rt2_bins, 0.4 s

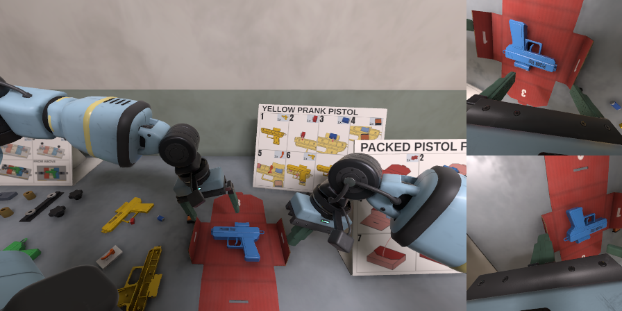R 494 34 850, -15 30 -94, -44 83 33, 0. L 458 234 867, 13 -23 -96, -47 84 -27, 110. Base. Camera 222 44 1230, 74 41 -53, 49 -87 0

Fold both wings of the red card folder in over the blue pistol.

0 130 124 124 126 127 128 255 129 133 124 127 128 128 0 128 128 128
